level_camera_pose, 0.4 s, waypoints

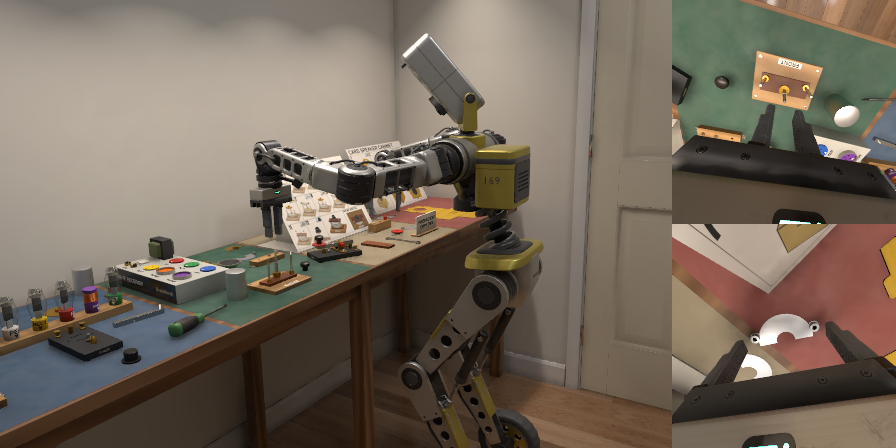R 176 470 2363, 0 100 0, 92 0 40, 110. L -180 354 1556, 1 100 0, -61 0 -80, 26. Base. Camera 501, -1 21 98, 100 4 0
R544618841500600500592500540110 L455589639501600500439500420026 B500500500

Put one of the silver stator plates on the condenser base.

R544622841500600500592500539092
